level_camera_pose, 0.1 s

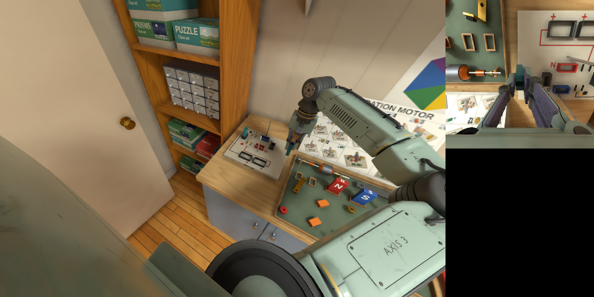R 296 451 454, -1 100 -1, -85 0 52, 13. Base. Camera 560, 0 72 69, 100 0 0
R574613364499600499415500552013 B500500500

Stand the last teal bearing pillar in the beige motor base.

R566613376500600500415500552007
